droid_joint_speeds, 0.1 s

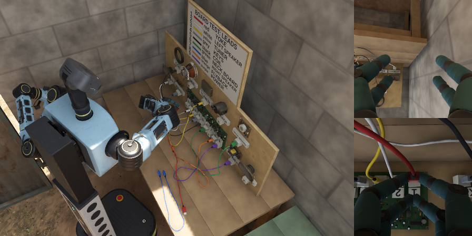R joints 83 -6 -119 70 37 -80 28, 596 9 84, 78 -29 -56, 35 94 0, 10, tips 19 -12 130, 19 14 130, -19 4 130, -19 -5 130. L joints -47 -7 92 136 99 -92 -146, 152 465 187, 73 -10 -67, 13 99 0, 65, tips 18 41 131, 19 -41 131, -19 -41 131, -19 41 131. Torso joints 711. Base. Camera -274 -786 1318, 49 44 -75, 67 -74 0

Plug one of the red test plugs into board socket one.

[-0.10, -0.04, -0.01, -0.24, -0.04, 0.14, -0.07, 1.00, 0.000, 0.000, 0.000, 0.000, 0.000, 0.000, 0.000, 0.000, 0.000, 0.000, 0.000, 0.000, 0.00, 0.00, 0.00, 0.00, 0.00, 0.00, 0.00, 0.41, 0.000, 0.000, 0.000, 0.000, 0.000, 0.000, 0.000, 0.000, 0.000, 0.000, 0.000, 0.000, 0.000, 0.000, 0.000, 0.00]
